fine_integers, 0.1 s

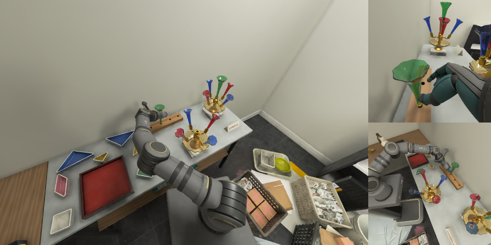R 658 189 130, 62 8 -78, 1 -100 -9, 22, tips 13 16 104, 13 64 105, 5 37 62. Camera 36 183 768, 63 -16 -76, -21 -98 3
65821,18924,12965,-28866,262,-9946,2207,1265,1557,10423,1310,6360,10541,489,3688,6235

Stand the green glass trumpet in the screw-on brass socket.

67381,19036,10957,-29308,101,-9972,2202,1291,1579,10424,1306,6366,10538,485,3685,6191
